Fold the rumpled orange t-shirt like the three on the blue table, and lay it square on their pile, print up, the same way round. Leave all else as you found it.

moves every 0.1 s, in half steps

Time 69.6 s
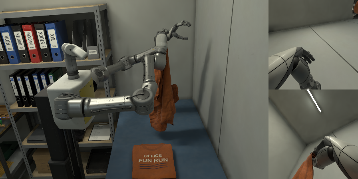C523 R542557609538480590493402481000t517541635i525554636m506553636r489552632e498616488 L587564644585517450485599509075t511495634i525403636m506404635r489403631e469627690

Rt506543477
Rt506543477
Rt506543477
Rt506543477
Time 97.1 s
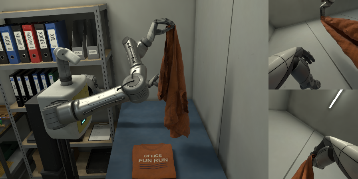C523 R546539561600492502492400500000t517541635i525554636m506553636r489552632e491592473 L549651627588525459474597503066t512490634i525408636m506407635r489407631e415685661

Rt506543477
Rt506543477
Rt506543477
Rt506543477
Rt506543477
Rt506543477
Rt506543477
Rt506543477
Rt506543477
Rt506543477
Rt506543477
Rt506543477
Rt506543477
Rt506543477
Rt506543477
Rt506543477
Rt506543477
Rt506543477
Rt506543477
Rt506543477
Rt506543477
Rt506543477
Rt506543477
Rt506543477
Rt506543477
Rt506543477
Rt506543477
Rt506543477
Rt506543477
Rt506543477
Rt506543477
Rt506543477
Rt506543477
Rt506543477
Rt506543477
Rt506543477
Rt506543477
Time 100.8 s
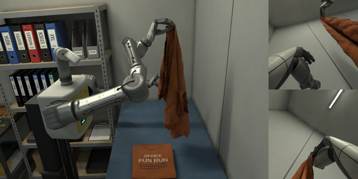C523 R546539561600492502492400500000t517541635i525554636m506553636r489552632e491592473 L549651627588525459474597503066t512490634i525408636m506407635r489407631e415685661

Rt506543477 L501504493496496499500
Rt506543477 L505514491489492498500
Rt506543477 L508528488481488497500
Rt506543477 L509540484476484497500
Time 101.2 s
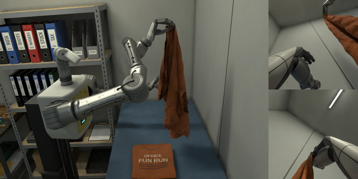C523 R546539561600492502492400500000t517541635i525554636m506553636r489552632e491592473 L551655626591519462476597492066t512490634i525408636m506407635r489407631e415685662

Rt506543477 L506552484473480500500
Rt506543477 L502560486475478501500
Rt506543477 L498570487475476504500
Rt506543477 L496574486476476505500
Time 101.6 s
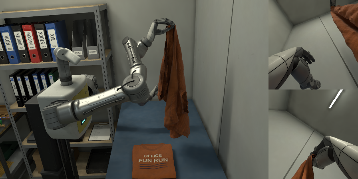C523 R546539561600492502492400500000t517541635i525554636m506553636r489552632e491592473 L552669624595515474478593470066t512490634i525408636m506407635r489407631e415692655

Rt506543477 L495560485480478501500
Rt506543477 L494538483486480495500
Rt506543477 L485514478492482485500
Rt506543477 L473500476500482476500
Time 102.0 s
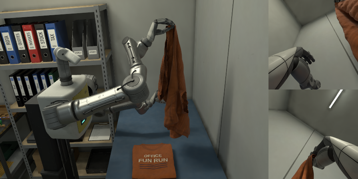C523 R546539561600492502492400500000t517541635i525554636m506553636r489552632e491592473 L551675621599507487488591459066t512490634i525408636m506407635r489407631e413704641

Rt506543477 L459490465504484471500
Rt506543477 L447482457507486469500
Rt506543477 L437478451505486467500
Rt506543477 L431476445505486467500
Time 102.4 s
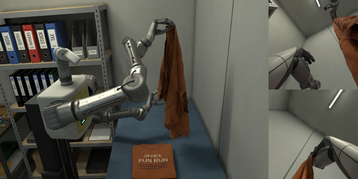C523 R546539561600492502492400500000t517541635i525554636m506553636r489552632e491592473 L540672613599486498512592463066t512490634i525408636m506407635r489407631e409711629

Rt506543477 L429472438505486467500
Rt506543477 L429472436505486467500
Rt506543477 L429474433505486467500e499512472
Rt506543477 L431474430508486467500
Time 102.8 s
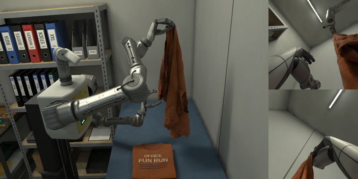C523 R546539561600492502492400500000t517541635i525554636m506553636r489552632e491592473 L525666601593465507535588468066t512490634i525408636m506407635r489407631e406714621

Rt506543477 L438474428508486467500
Rt506543477 L448476426507486469500
Rt506543477 L461480427504488469500
Rt506543477 L474484425503490470500
